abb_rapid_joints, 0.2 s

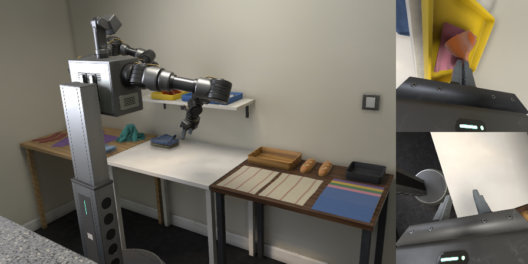R joints 64 70 -91 134 -46 -15 50, 360 -257 1060, 16 50 -85, 98 -3 17, 50. L joints 112 21 -120 96 -59 -26 -102, 701 204 1243, 69 9 -72, 71 6 70, 4. Torso joints 940. Base. Camera -1066 -1552 1645, 73 62 -29, 63 -77 -6
T_ROB_R: MoveAbsJ [64.4,69.8,-90.6,134.2,-45.7,-14.9,49.9], vmax, fine, tool0;
T_ROB_R: g_MoveTo 49.8;
T_ROB_L: MoveAbsJ [111.6,21.5,-120.1,95.6,-58.6,-25.8,-102.3], vmax, fine, tool0;
T_ROB_L: g_MoveTo 3.6;
Set_torso [939.8];
Set_base [0.0,0.0,0.0];

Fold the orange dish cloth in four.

T_ROB_L: MoveAbsJ [110.8,22.5,-120.4,97.4,-57.6,-27.7,-102.1], vmax, fine, tool0;
T_ROB_L: g_MoveTo 6.1;
